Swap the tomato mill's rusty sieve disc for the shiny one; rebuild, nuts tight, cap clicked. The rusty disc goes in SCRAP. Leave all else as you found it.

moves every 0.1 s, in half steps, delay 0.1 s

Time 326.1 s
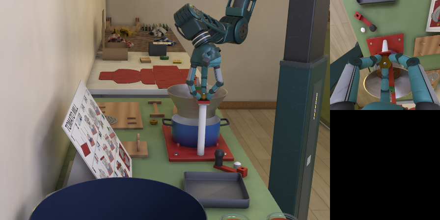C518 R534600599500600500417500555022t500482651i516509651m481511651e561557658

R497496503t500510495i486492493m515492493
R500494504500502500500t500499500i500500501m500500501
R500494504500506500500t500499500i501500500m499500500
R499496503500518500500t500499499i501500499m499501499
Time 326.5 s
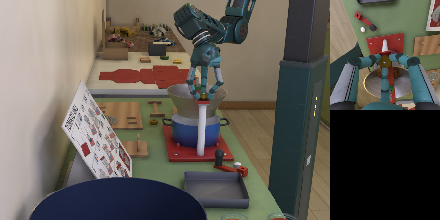C518 R534599600500600500417500556027t500479651i518511653m480511652e561557658

R499498503500532500500t500499499i501500499m499501499
R499498503500550500500t500495499i505503499m495503499
R501498502500564500500t500490501i509505500m492504501
R503500501500570500500t500489501m494504501
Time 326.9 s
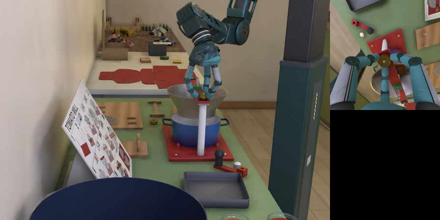C518 R533599600500600500435500576034t500475651i521512652m477513651e563559661

R501500502500568500500t500494502
R498498510498542501500
R495498519498516501500
R503500527
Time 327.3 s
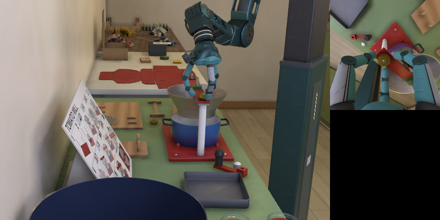C518 R533599601500600500468500595048t500467653i528516652m473516652e568561666

R514500529
R516500532
R509500535t500504498
R495500539t500506498
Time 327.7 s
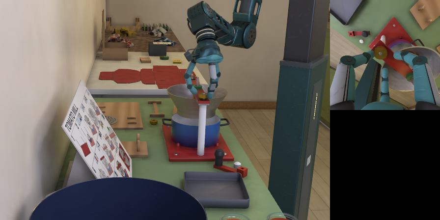C518 R536598606500600499469501595051t500463654i528516652m473516652e571563670

R480500535t500507498
R465500524t500507498
R456500508t500506498
R456500489
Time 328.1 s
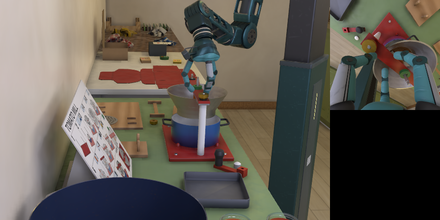C518 R532598613500600499468501595046t500471651i528516652m473516652e572563673

R465500474t500500501
R481500467t500497501
R498498464t500495502
R513498468
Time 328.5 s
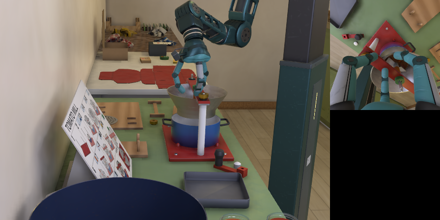C518 R526599608500600500469500595045t500472651i528516652m473516652e566562669

R526500474500500500500t500494502
R534500483t500494502
R541500495t500494501
R542500510
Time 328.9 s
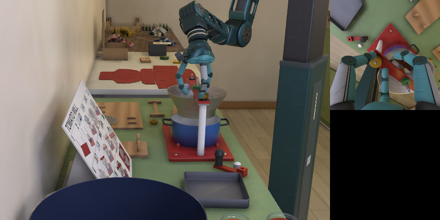C518 R531598603500600500469500595050t500465653i528516652m473516652e568561667

R535500522
R522500530t500502500
R509502535t500503500
R491502534t500504499
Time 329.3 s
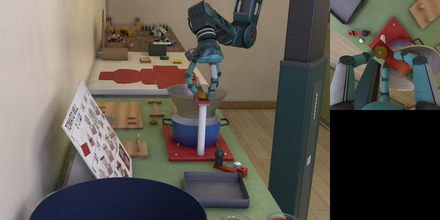C518 R536598607500600500469500595051t500463653i528516652m473516652e571563670

R479500531t500505499
R466498521t500507498
R456498508t500507499
R451498488
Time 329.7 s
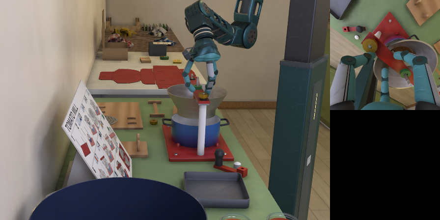C518 R533598613500600500468500595047t500469652i528516652m473516652e572563673

R460500474
R479502466t500499500
R497500462t500497500
R514498466t500497500
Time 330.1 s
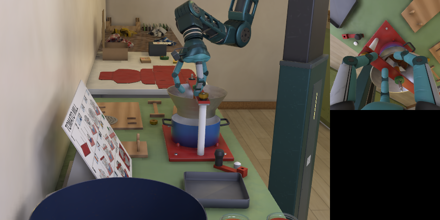C518 R526599608500600500469500595045t500472652i528516652m473516652e566562669

R526498474t500495501
R533500486t500494502
R540500496t500495502
R542500510t500498501
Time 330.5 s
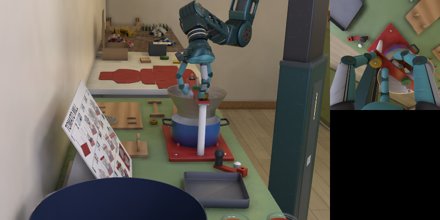C518 R530598603500600500469500595049t500466653i528516652m473516652e566561666

R535500522
R522500532t500502499
R507500536t500503499
R491500534t500504499
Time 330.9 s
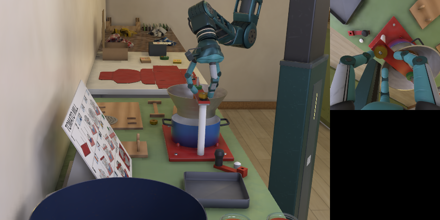C518 R536598607500600500469500595050t500464653i528516652m473516652e571563670

R479500531t500505499
R466500521t500506499
R456500508t500506498
R450500489t500505499
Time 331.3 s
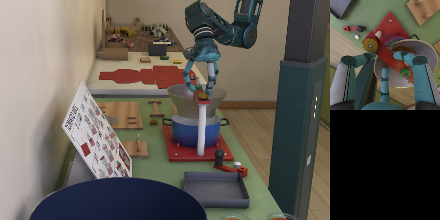C518 R534598613501600500467500595047t500469652i528516652m473516652e572563673

R458500473
R476500465t500499500
R497498462t500497501
R514498468t500496501
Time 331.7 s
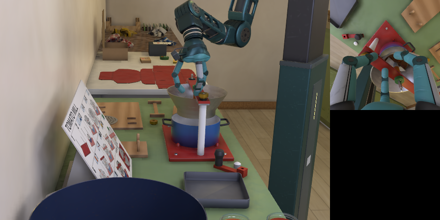C518 R526598608500600500469500595045t500472651i528516652m473516652e566562668

R526500476
R533500486t500495501
R539500494t500495501
R529500501
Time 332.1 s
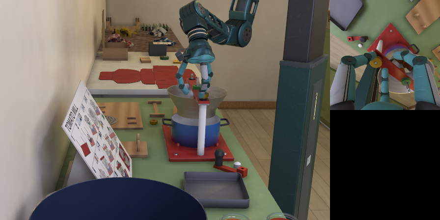C518 R530598603500600500469500595049t500466653i528516652m473516652e567561666

R515500504
Rt500502500
hold
Rt500503500
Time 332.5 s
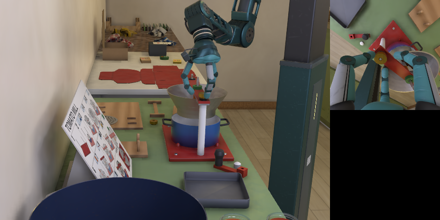C518 R533598603500600500469500595050t500465653i528516652m473516652e568562667

hold
R505500507t500504499
R515500515
R519500524t500504499
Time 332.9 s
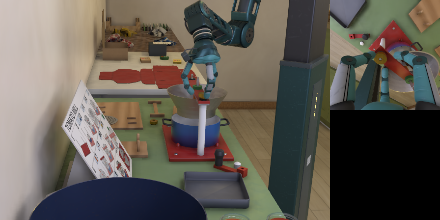C518 R533598603500600500469500595050t500465653i528516652m473516652e569562667

R515500535
R503500538t500506498
R488502538t500508498
R471500530
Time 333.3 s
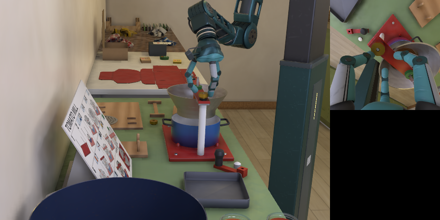C518 R536598609500600500468500595050t500465653i528516652m473516652e572563671

R460500517t500507498
R455500497
R462500482
R475500472t500496501
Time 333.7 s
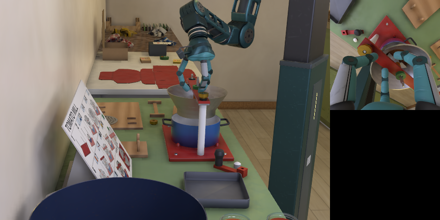C518 R529598612500600500468500595045t500473651i528516652m473516652e569563671

R489500465t500495502
R505500465
R519498468t500494502
R530500478t500493502
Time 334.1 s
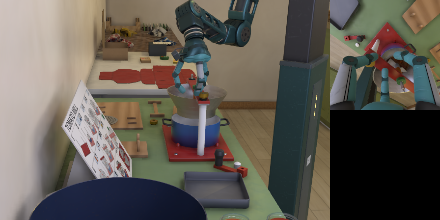C518 R526598606500600500469500595045t500472651i528516652m473516652e565561667

R538500488
R542500501t500495501
R539500516t500499500
R527500528
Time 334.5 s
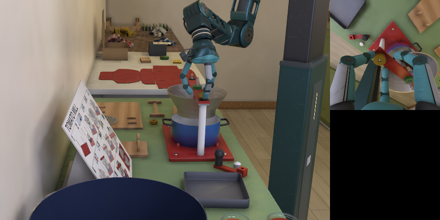C518 R533598603500600500469500595050t500464653i528516652m473516652e568562667

R514500533t500502499
R499500533t500503499
R486500532t500504499
R472500527t500506498
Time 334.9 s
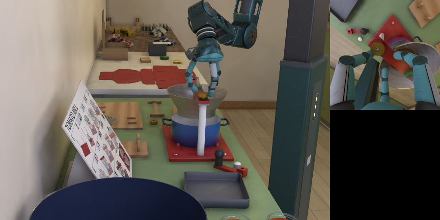C518 R536598609500600500468501595052t500462653i528516652m473516652e572563671

R460500517t500508498
R450500500t500508498
R446498480
R463498466t500501500
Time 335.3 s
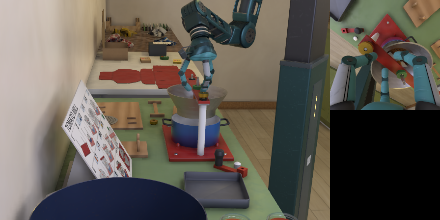C518 R530598613500600500468500595045t500472651i528516652m473516652e570563672

R485500461t500498501
R506500465t500497501
R522498471t500496501
R529498481t500495501
